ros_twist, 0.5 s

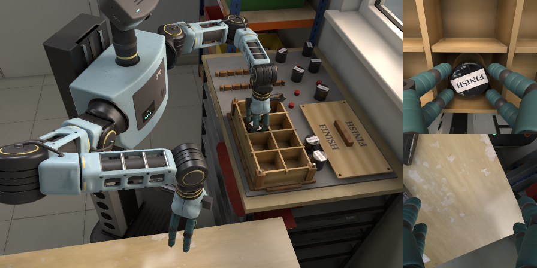R 364 -304 206, 0 0 -100, 0 100 0, 112, tips 19 -66 131, 19 66 131, -19 66 131, -19 -66 131. L 411 206 89, 0 0 -100, 50 -86 0, 42, tips 19 29 130, 19 -29 131, -19 -29 131, -19 29 130. Base. Camera 535 -711 980, -23 65 -72, 93 36 2

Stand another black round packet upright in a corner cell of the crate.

right_twist: {linear: {x: 0.000, y: 0.000, z: 0.000}, angular: {x: 0.00, y: 0.00, z: 0.00}}
right_gripper: {position: 0.112}
right_thumb: {thumb_x: 0.000, thumb_y: 0.000, thumb_z: 0.000}
right_index: {index_x: 0.000, index_y: 0.000, index_z: 0.000}
right_middle: {middle_x: 0.000, middle_y: 0.000, middle_z: 0.000}
right_ring: {ring_x: 0.000, ring_y: 0.000, ring_z: 0.000}
left_twist: {linear: {x: -0.001, y: 0.001, z: 0.115}, angular: {x: 0.00, y: 0.00, z: 0.00}}
left_gripper: {position: 0.045}
left_thumb: {thumb_x: 0.000, thumb_y: -0.001, thumb_z: 0.002}
left_index: {index_x: 0.000, index_y: 0.000, index_z: 0.000}
left_middle: {middle_x: 0.000, middle_y: 0.002, middle_z: 0.000}
left_ring: {ring_x: 0.000, ring_y: -0.002, ring_z: 0.000}
cmd_vel: {linear: {x: 0.000, y: 0.000}, angular: {z: 0.000}}
